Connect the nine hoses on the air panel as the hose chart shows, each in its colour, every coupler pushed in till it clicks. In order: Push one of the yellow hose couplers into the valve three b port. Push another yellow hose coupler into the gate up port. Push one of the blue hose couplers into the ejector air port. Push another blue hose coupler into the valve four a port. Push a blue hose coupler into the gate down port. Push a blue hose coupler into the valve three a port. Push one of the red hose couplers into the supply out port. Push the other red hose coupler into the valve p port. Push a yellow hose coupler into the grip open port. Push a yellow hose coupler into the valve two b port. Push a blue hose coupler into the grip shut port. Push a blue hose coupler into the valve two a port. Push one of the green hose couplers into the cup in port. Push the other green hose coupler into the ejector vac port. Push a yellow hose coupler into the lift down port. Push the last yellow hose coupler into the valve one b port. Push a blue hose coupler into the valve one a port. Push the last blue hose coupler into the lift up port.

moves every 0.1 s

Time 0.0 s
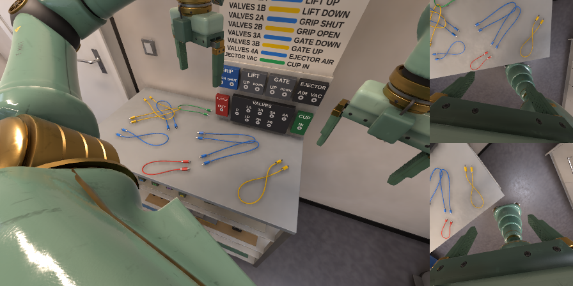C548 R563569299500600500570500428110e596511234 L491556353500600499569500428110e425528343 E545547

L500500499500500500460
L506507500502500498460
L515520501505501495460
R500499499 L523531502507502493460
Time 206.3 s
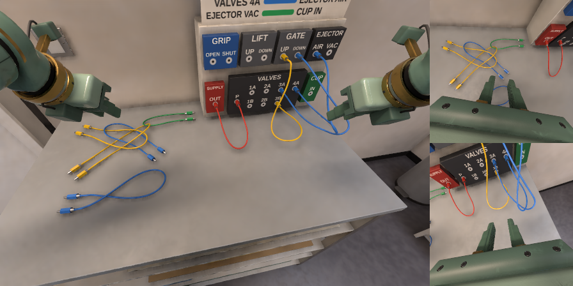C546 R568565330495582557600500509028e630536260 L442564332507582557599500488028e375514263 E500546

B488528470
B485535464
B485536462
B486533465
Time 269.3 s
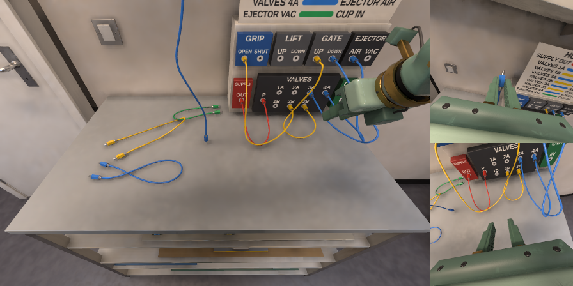C546 R566565330495582557600500509028e629537261 L489478365500531595600500500013e430495289 E500546

L499505499500501500500
L500505499
L500505499
L500504500
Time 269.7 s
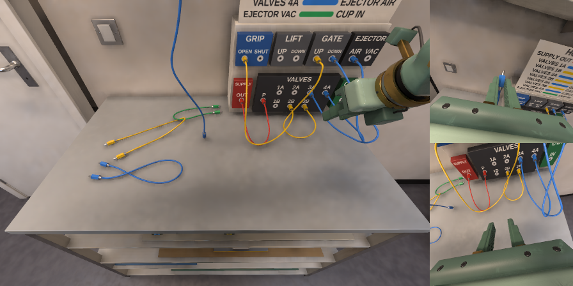C546 R566565330495582557600500509028e629537261 L490481365501531595600500499013e428496290 E500546

L500504500
L500504499
L500504499
L500504499
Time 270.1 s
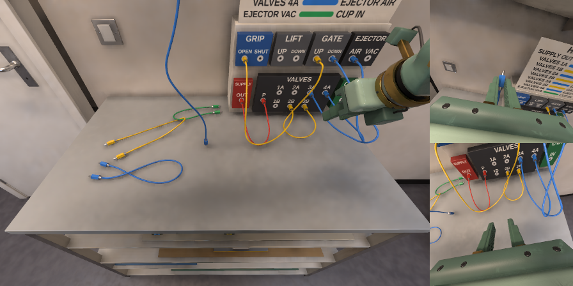C546 R566565330495582557600500509028e629537261 L490483365501531595600500499013e428497290 E500546

L499504499
L499504499
L500504499
L500503500
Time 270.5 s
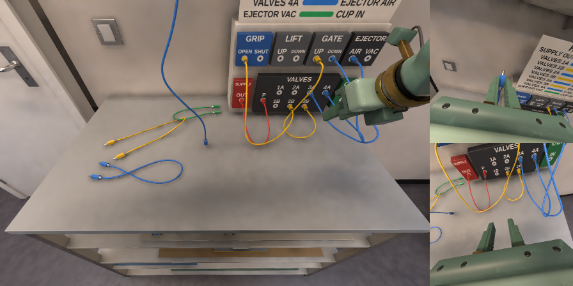C546 R566565330495582557600500509028e629537261 L489485365501531595600500499013e427498291 E500546

L500501500
hold
hold
hold
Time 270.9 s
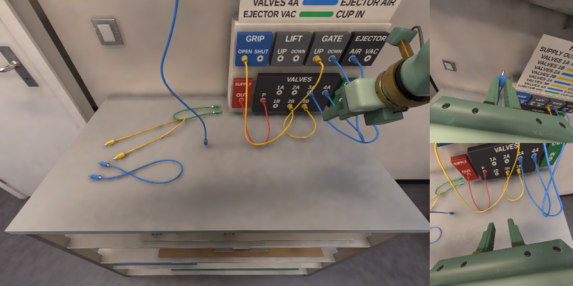C546 R566565330495582557600500509028e629537261 L489485365501531595600500499013e427498291 E500546

hold
L501499498
hold
hold
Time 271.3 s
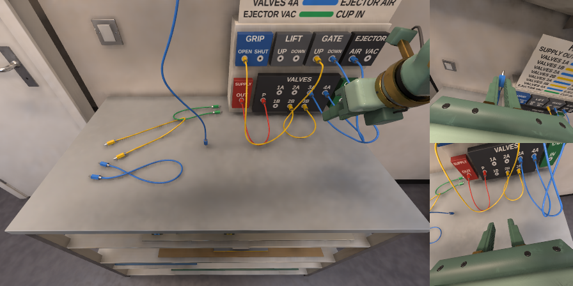C546 R566565330495582557600500509028e629537261 L490485365501531595600500499013e427498291 E500546

hold
L498512488497499500500
L497524475495499500500
L496532467493499500500
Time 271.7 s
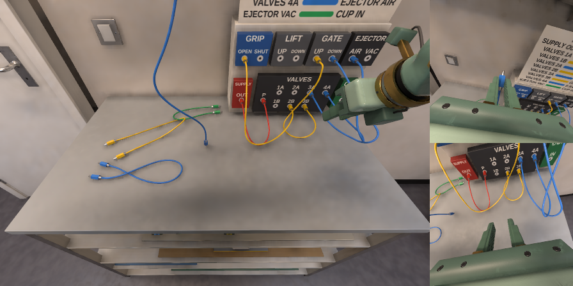C546 R566565330495582557600500509028e629537261 L489492358501535594600500499013e424498290 E500546

L496536464491498500500
L496539463490498500500
L494540463490498500500
L489543464489497499500
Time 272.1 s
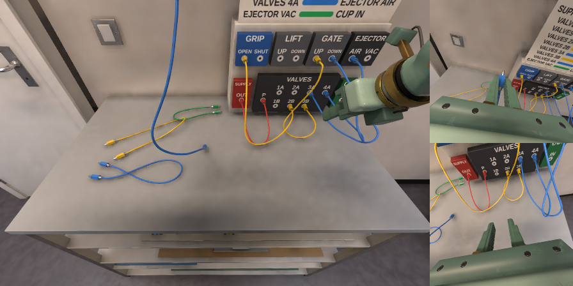C546 R566565330495582557600500509028e629537261 L486509342498547588600500502013e417496287 E500546

L484543467489497499500
L479545473488497500500
L474545479487497500500
L468543485487496499500
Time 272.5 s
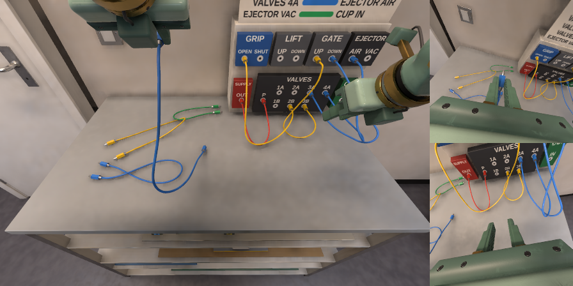C546 R566565330495582557600500509028e629537261 L476529331495561579600500506013e408497284 E500546

L464542490487496498500
L462541494487496499500
L462537498488496499500
L464533499490496499500
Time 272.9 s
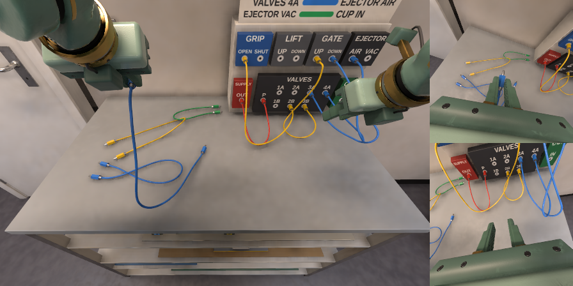C546 R566565330495582557600500509028e629537261 L460546330492575566599500512013e394507281 E500546

L467529499491497499500
L472526500492497499500
L477521500493497499500
L487511499
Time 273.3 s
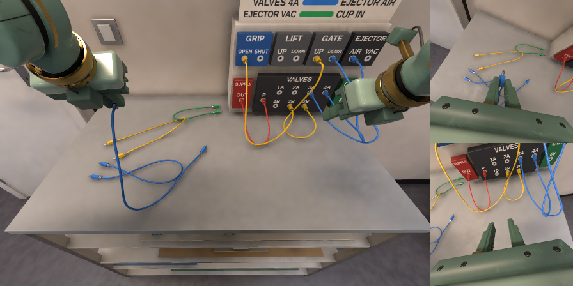C546 R566565330495582557600500509028e629537261 L448557330491582557599500516013e385516278 E500546

L496503499
hold
hold
R485502505500504500500
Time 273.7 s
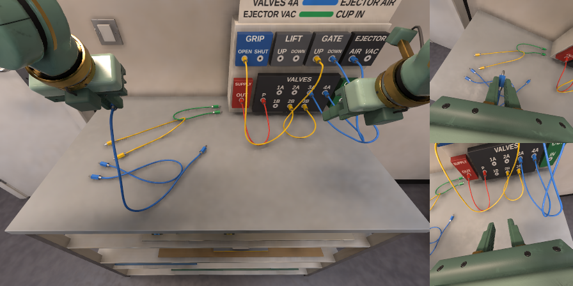C546 R566565330495582557600500509028e629537261 L448557330491582557599500516013e384517277 E500546

R470504511500509500500
R459505515500511500500
R455505517500512500500
R454505517501513500500
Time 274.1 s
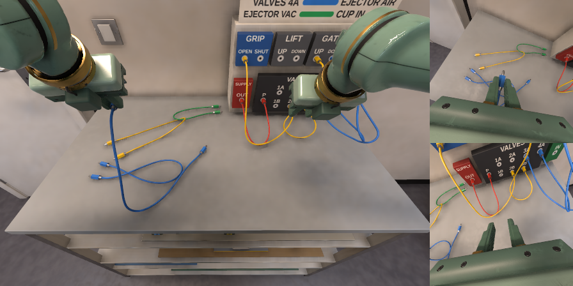C546 R548568338505582557600500491028e616532280 L448557330491582557599500516013e384517277 E500546

R453506517501514500500
R453509516500513500500
R454513516500513500500
R458522514501512500500
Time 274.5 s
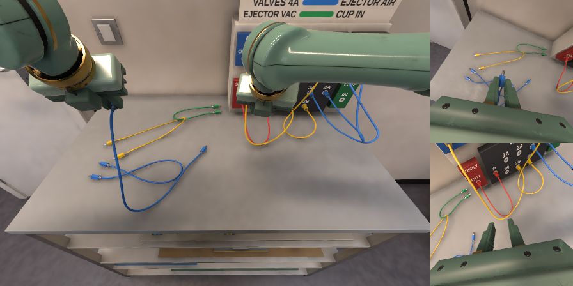C546 R527573345518582554595499470028e591527296 L448557330491582557599500516013e384517277 E500546

R463532512501510500500
R468539511500508501500
R472542510500507501500
R469539509501507501500
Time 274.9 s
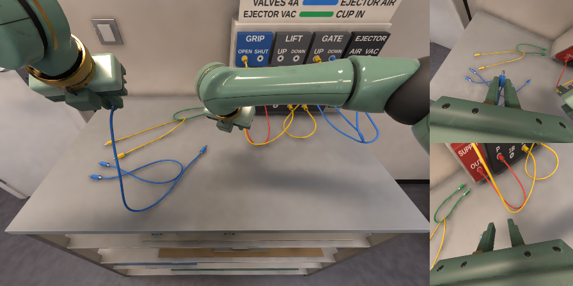C546 R513590351525582552591499458028e572534303 L448557330491582557599500516013e384517277 E500546

R465531508501506501500
R463520504500504500500
R464511501
R471515499
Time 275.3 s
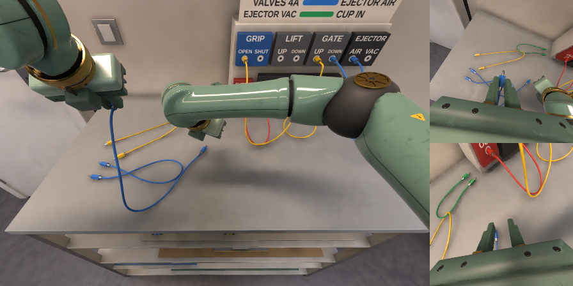C546 R497598353528582550588499453028e553541304 L448557330491582557599500516013e384517277 E500546

R478522499
R483524500
R488520500
R494511499
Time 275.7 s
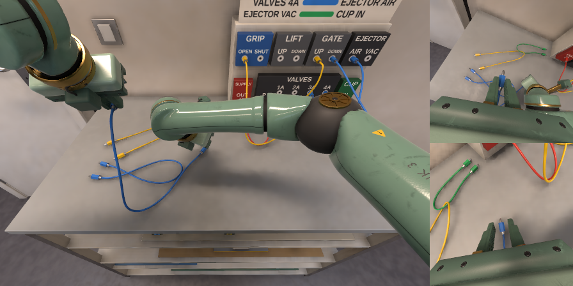C546 R491607353528582550588499453028e544548302 L448557330491582557599500516013e384517277 E500546

hold
R500500500
hold
hold
hold
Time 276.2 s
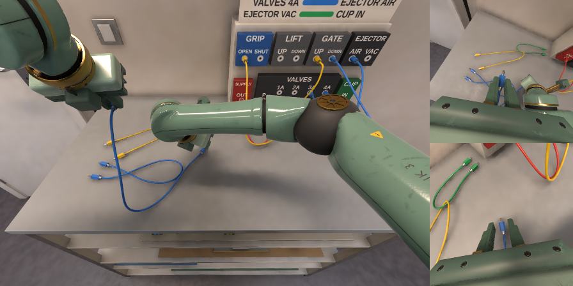C546 R491608353527582551588500453028e543548302 L448557330491582557599500516013e384517277 E500546

hold
R499508499
R498516499
R498517500
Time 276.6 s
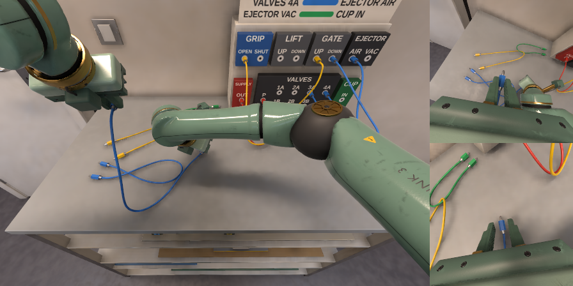C546 R490613353527582550588500453028e542551302 L448557330491582557599500516013e384517277 E500546

R499515500
R500513499
R500510499
hold
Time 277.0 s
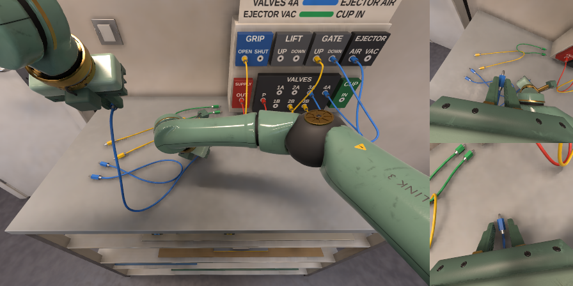C546 R490618353527582550588500453028e541554301 L448557330491582557599500516013e384517277 E500546

R500501500
hold
hold
R500500499500499500472
hold
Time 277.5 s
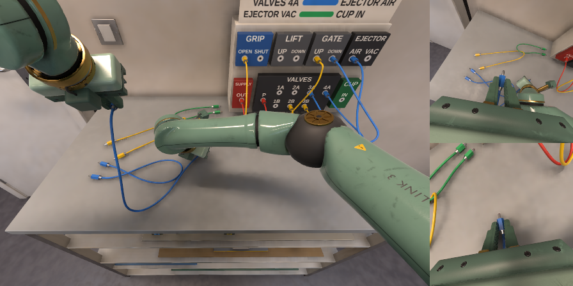C546 R490618353527582551589500454014e541555301 L448557330491582557599500516013e384517277 E500546

R501500499500500500500
hold
R502497500500499500500 L501500499
R507483500500494500500 L506501500500502500500
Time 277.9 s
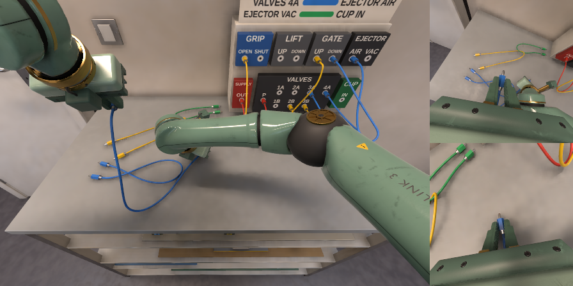C546 R490617353526582551590500456014e542554301 L449557330491582557599500516013e384517277 E500546

R514467500500489500500 L512503500500504500500
R520456497500487500500 L516504500500505500500
R523451495500486500500 L517504500500506500500
R525449492500487500500 L517504501500506500500
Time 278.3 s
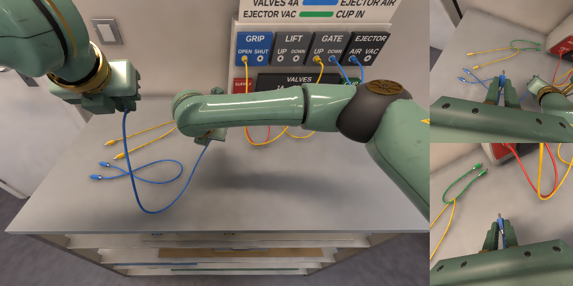C546 R499598351514582556597501475014e559544304 L455559330496582557600500508013e387518281 E500546

R526449488499490500500 L518505501500506500500
R527450485499492499500 L518506501500506500500
R528453483499492499500 L517505500500506500500
R532458480500491500500 L516504500500506500500
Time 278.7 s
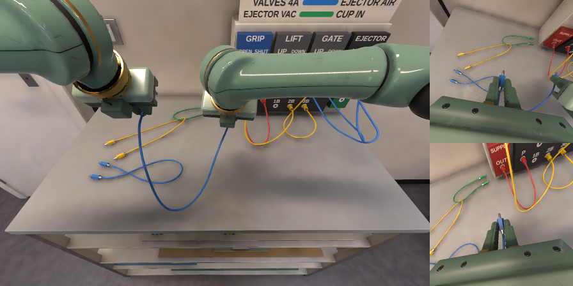C546 R511577344506582557599500489014e577531301 L463562331501582557600500499013e391519285 E500546

R537465476500490500500 L515504500500506500500
R539474475499490499500 L515504500500505500500
R538482476499490499500 L513504500500505500500
R533487479499491500500 L512503500500504500500
